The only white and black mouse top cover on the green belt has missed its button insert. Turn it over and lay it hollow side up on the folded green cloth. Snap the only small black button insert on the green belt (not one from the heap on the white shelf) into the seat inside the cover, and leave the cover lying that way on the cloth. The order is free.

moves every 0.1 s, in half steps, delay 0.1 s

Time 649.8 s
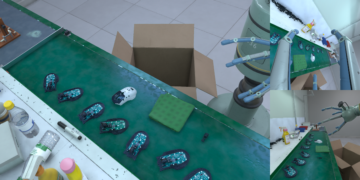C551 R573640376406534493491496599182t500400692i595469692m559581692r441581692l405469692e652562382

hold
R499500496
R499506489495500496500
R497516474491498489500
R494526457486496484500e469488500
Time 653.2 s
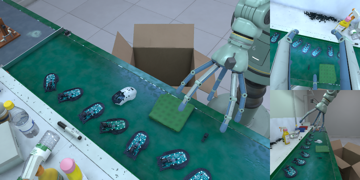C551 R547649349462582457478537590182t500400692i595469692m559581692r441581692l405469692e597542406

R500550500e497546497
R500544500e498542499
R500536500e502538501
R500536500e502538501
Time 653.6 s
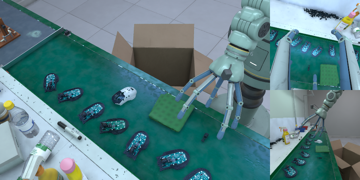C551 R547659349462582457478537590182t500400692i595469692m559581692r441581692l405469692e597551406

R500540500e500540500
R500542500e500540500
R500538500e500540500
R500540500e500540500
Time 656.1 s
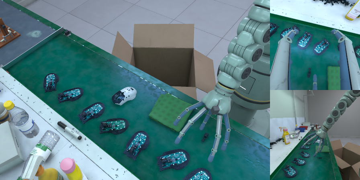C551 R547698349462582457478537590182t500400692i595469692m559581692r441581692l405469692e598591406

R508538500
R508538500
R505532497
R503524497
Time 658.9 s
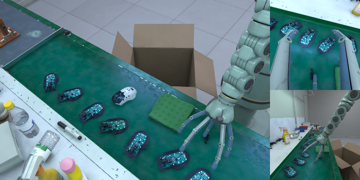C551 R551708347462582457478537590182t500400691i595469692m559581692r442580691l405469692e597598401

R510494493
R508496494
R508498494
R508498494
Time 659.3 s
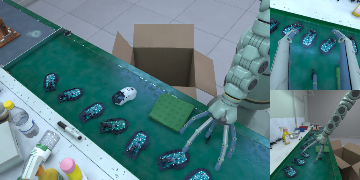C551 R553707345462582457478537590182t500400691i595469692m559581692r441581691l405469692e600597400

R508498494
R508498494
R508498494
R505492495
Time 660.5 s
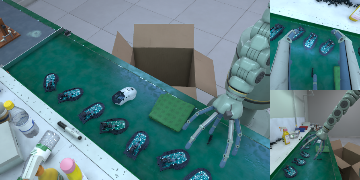C551 R555697344462582457478537590182t500400691i595469692m559581692r441581691l405469692e606591401

R498516499
R496530499
R498536499
R500532500
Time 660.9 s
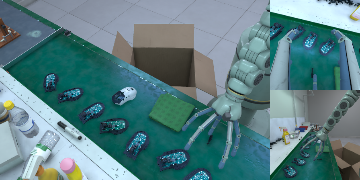C551 R554700344462582457478537590182t500400691i595469692m559581692r441581691l405469692e604593400

R502526499
R505516497
R507508496
R509506496
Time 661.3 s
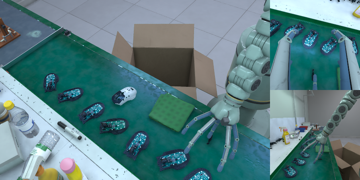C551 R555706344462582457478537590182t500400691i595469692m559581692r441581691l405469692e602596399

R509504496
R509502496
R508500494
R508500494
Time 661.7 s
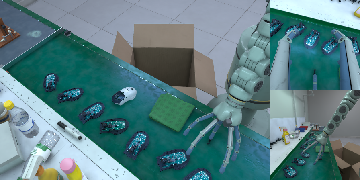C551 R556706343462582457478537590182t500400691i595469692m559581692r441581691l405469692e603597398

R507498496
R507496498
R504486499
R500472500
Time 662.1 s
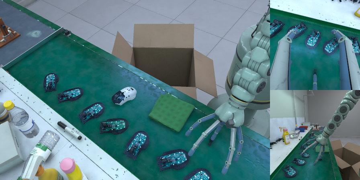C551 R558706342462582457478537590182t500400691i595469692m559581692r441581691l405469692e606596397

R493456502
R489450503
R493466504
hold
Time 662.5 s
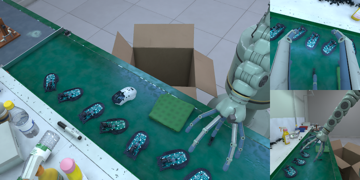C551 R557698343462582457478537590182t500400691i595469692m559581692r441581691l405469692e608591399

hold
R500500500
hold
R487498509t500506500i495502500m497496500r503495500l505502500
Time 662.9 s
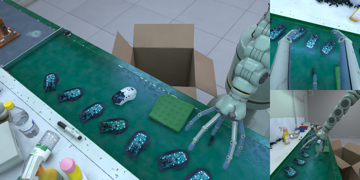C551 R557697343462582457478537590182t500400691i595469692m559581692r441581691l405469692e608590400

R468496524502500501500t500511500i490503500m494491500r507491500l511503500
R445494541503498503500t500511500i489504500m493491500r507490500l511504500
R428492555505498504500t500508500i490503500m494491500r507491500l510503500
R418490564505498504500t500506500i490503500m494491500r507491500l511503500
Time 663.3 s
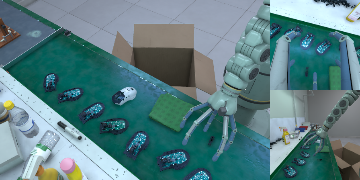C551 R548695349461582458476535590162t500412692i583473692m551571692r449570692l417473692e603590404

R414490567505498504500t500505500i490503500m494491500r507491500l510503500
R413490567503498503500t500506500i491503500m498497500r503496500l504501500
R411490564505498505500t500507500i496501500m498497500r502497500l504501500
R411490564t500501500l502501500
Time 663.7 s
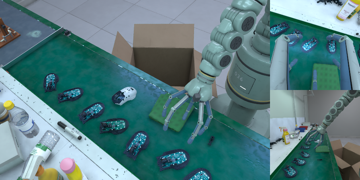C551 R530693363460582460474532591142t500421692i571477692m545562692r456561692l427476692e589589416

R415494565505500505500t500509501i482506500m488483500r512483500l520506500
R415498565505500505500t500501500i499500500m499499500r500499500l501500500
R414500563505498505500t500503500i499500500m499499500r500501500l501500500
R413504565505498505500t500500499i509497499m505507499r494508499l491497499
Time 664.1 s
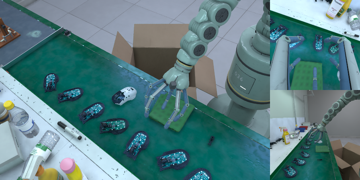C551 R511692376458582462472528592127t500426692i564479692m540555692r461554692l436479692e577590427

R415508565505498505500t500501499
R414504563505498505500r498503500l497499500
R415512565505498504500
R414512563505500505500
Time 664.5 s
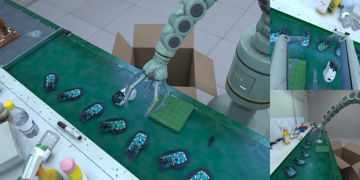C551 R493694390457583463469524592134t500427691i570477691m543559691r457559691l430477691e566595436

R414514563505500505500
R416518563505498505500
R413514567504498507500
R422516561505500505500e461556514
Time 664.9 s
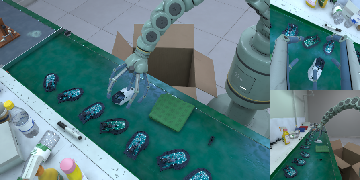C551 R472697406455582465466520592134t500427691i570477691m543559691r457559691l430477692e552607445

R436512549503500505500
R458508532503500505500
R479502515
hold
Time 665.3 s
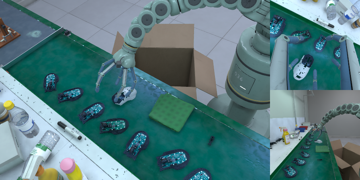C551 R463699414454582466465518592134t500427691i570477691m543559691r457559691l430477692e548614446

hold
hold
R498514501500502500500
R495530503
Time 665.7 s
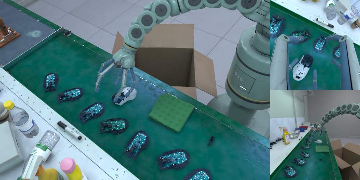C551 R463699413453582467466518592134t500427691i570477691m543559691r457559691l430477692e548614446

R493544502
R493546502
R495544503
R499538502
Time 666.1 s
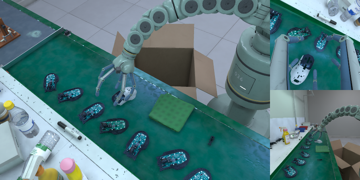C551 R461708414453582467466518592134t500427691i570477691m543559691r457559691l430477692e546620445

R500528500
R501522498500502500500
R500512500
hold
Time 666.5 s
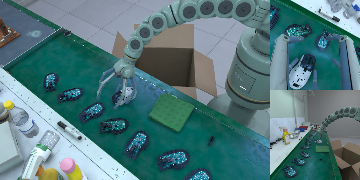C551 R461714414453582467467518593134t500427691i570477691m543559691r457559691l430477692e545625444

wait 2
Rr504494500l507502500
hold
Rr504494500l507502500
Rr504494500l507502500
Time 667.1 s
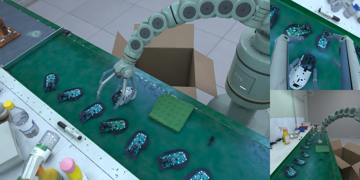C551 R461714414453582467467518593130t500427691i570477691m543559691r461554691l436479692e545625444

Rr504494500l507502500
Rr504494500l507502500
Rr504494500l507502500
Rr504494500l507502500
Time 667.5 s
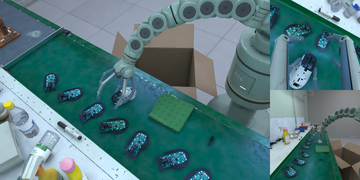C551 R461714414453582467467518593126t500427691i570477691m543559691r464549691l443481692e545625444

hold
Rl505502500
Rr502496500
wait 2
R500504500
R500506500
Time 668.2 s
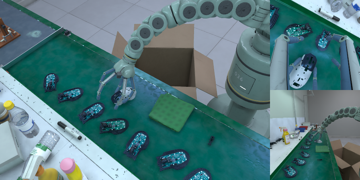C551 R461714414453582468467518593125t500427691i570477691m543559691r465548692l444482692e545625444

hold
R501506498
hold
Rl506502500
